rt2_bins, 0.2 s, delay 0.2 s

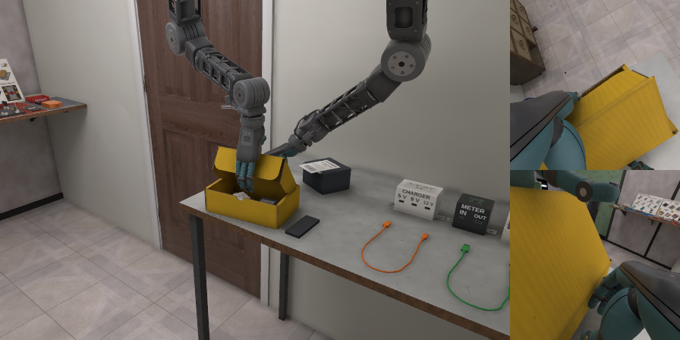R 158 67 49, -37 1 -93, -14 99 6, 30, tips 15 24 124, 22 70 126, 5 69 125, -13 70 122. L 80 78 136, 65 -1 -76, 76 0 65, 96, tips 15 36 107, 21 -124 111, 4 -130 108, -13 -131 104. Base. Camera -846 -398 539, 83 42 -37, 46 -89 0

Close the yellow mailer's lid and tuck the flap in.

0 128 128 128 128 128 128 173 128 128 128 128 128 128 128 128 128 128 128 128 118 128 126 129 167 127 0 128 128 128 128 127 127 128 128 128 128 128 128 128 128 128
